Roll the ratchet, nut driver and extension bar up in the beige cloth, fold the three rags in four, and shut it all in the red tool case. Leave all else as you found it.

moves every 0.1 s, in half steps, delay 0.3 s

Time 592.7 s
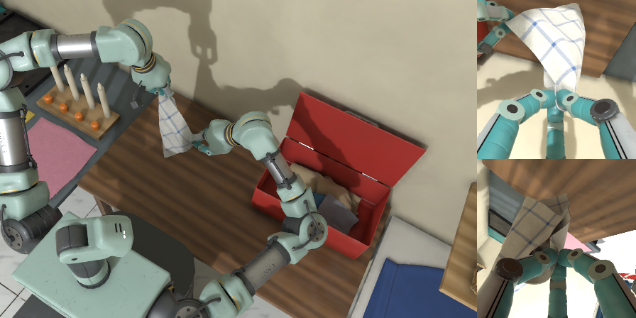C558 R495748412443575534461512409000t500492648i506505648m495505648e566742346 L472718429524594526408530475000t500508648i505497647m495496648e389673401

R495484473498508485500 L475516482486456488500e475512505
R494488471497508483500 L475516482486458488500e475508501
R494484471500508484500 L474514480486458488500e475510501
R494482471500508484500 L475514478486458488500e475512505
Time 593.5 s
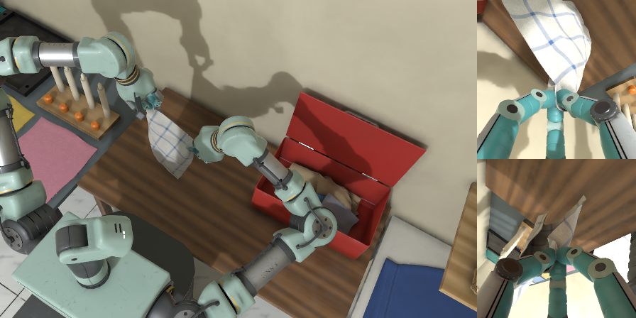C558 R495744403461584538455519413000t500492648i508503648m497503647e566727343 L463724423526594523439534429000t500508648i505497647m495496648e379677401

R489486474496506486500 L478516478485456490500e480514505
R486486473496506486500 L478514478485456490500e480510502
R487488475496506486500 L478514478485456490500e480506498
R485488474496506486500 L478514478485456490500e482510501
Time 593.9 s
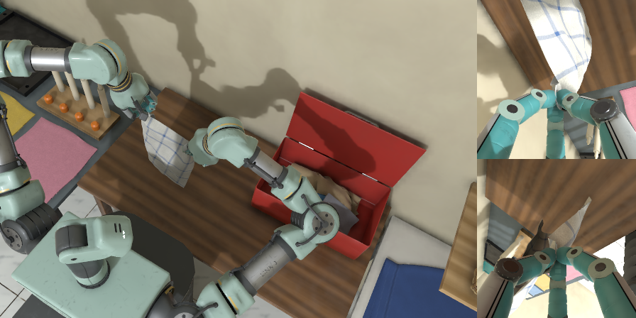C558 R494742398472588538453522414000t500492648i508503648m497504647e565718342 L459727419526594521466530411000t500507648i505497647m495496648e374678401

R487488475496506486500 L477514477484456493500e483512503
R485486474495506487500 L479514476484458493500e483512503
R487486475495506487500 L478514478483456491500e482514506
R485486474495506487500 L480514477485456490500e480512502
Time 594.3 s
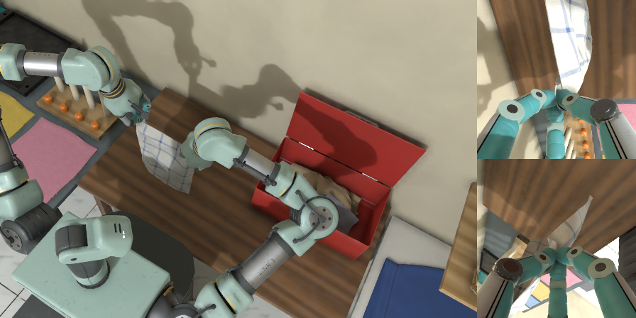C558 R492740394480591537452524415000t500492648i508503648m497504647e562710342 L456730416526594520489523403000t500507648i505497647m495496648e370680401

R487488475495506484500 L480516477485456490500e481510500
R485488474495506484500 L480516477486456492500e480514502
R487488475496506486500 L480514477486458492500e480514502
R488488477496506489500 L481512479486460492500
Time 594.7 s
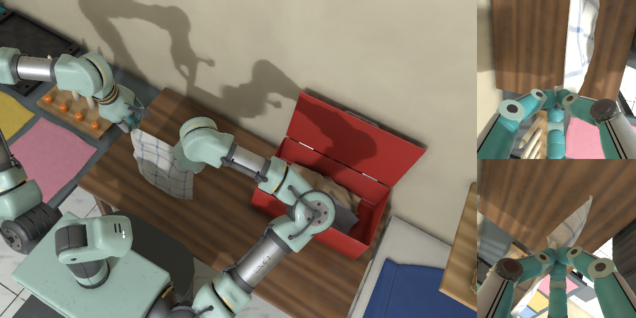C558 R490739390489593534451525417000t500492648i508503648m497504647e557702341 L452733413526595518515514402000t500507648i505497647m495496648e367682401

R491490480497506490500 L483510482487464494500
R493492483497504490500 L487508487490474494500
R495494487 L491504489494482497500
hold
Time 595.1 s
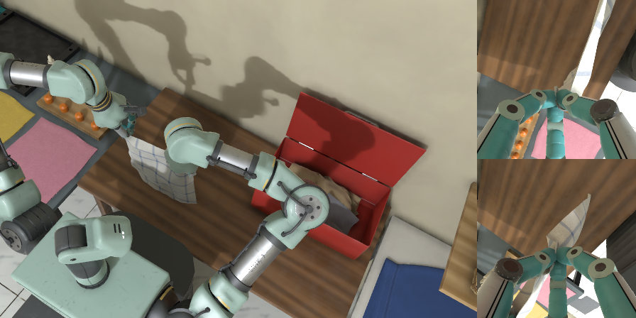C558 R488737387498595532450527418000t500492648i508503648m497504647e552694341 L449735410527595516539505408000t500507648i505497647m495496648e363683400

hold
hold
hold
L501498497
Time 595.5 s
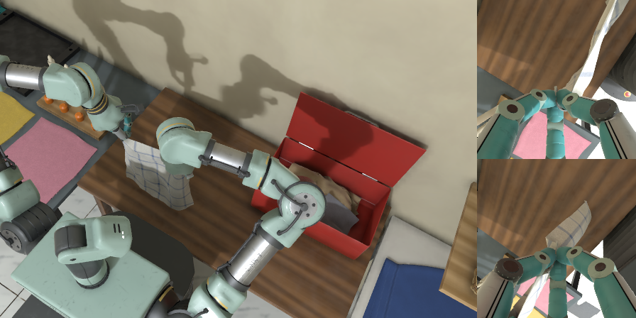C558 R487737385501595531450527418000t500492648i508503648m497504647e550692340 L447736409527595516546502411000t500507648i505497647m495496648e361683399

hold
L502498496
R502498496
hold
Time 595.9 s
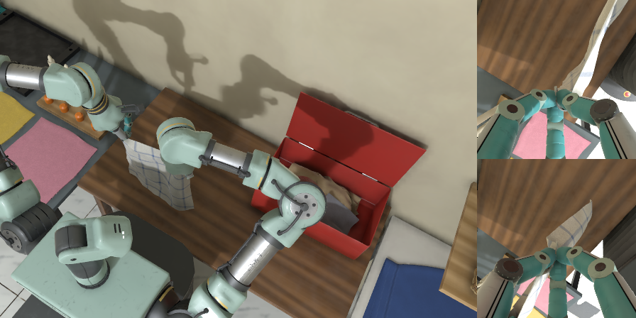C558 R487737385500595531450527418000t500492648i508503648m497504647e550692340 L447736409527595516546502411000t500507648i505497647m495496648e362683399

hold
L501498497
hold
hold
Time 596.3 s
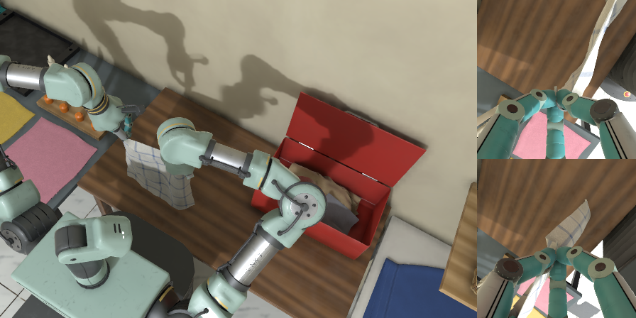C558 R487737385500595531450527418000t500492648i508503648m497504647e551692340 L448736409527595516546502411000t500507648i505497647m495496648e362683399

hold
hold
hold
hold
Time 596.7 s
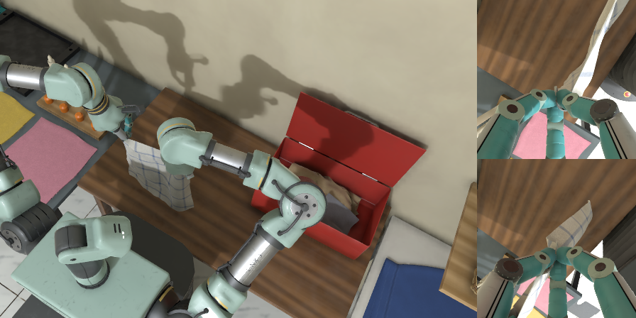C558 R487737385500595531450527418000t500492648i508503648m497504647e551692340 L448736409527595516546502411000t500507648i505497647m495496648e362683399

hold
hold
hold
hold
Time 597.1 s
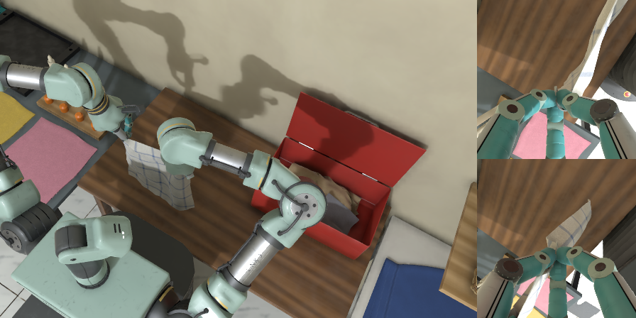C558 R487737385500595531450527418000t500492648i508503648m497504647e551692340 L448736409527595516546502411000t500507648i505497647m495496648e362683399

hold
hold
hold
hold
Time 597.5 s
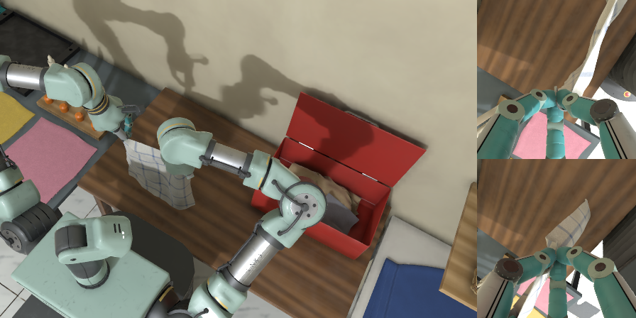C558 R487737385500595531450527418000t500492648i508503648m497504647e551692340 L448736409527595516546502411000t500507648i505497647m495496648e362683399

hold
hold
hold
hold
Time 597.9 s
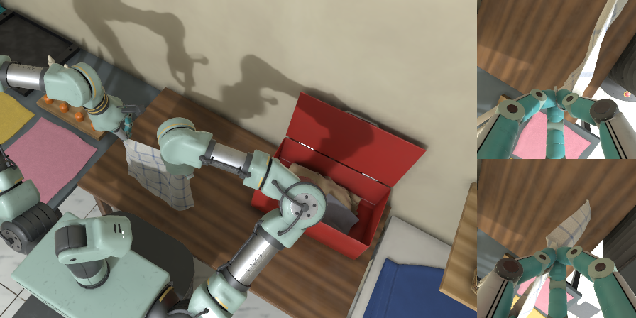C558 R487737385500595531450527418000t500492648i508503648m497504647e551692340 L448736409527595516546502411000t500507648i505497647m495496648e362683399

hold
R538552556498502497500 L533552560502498503500
R578608619498502492500 L569608624505498504500
R612654678 L602654684506498506500
R624658698499500491500 L616660703508498505500
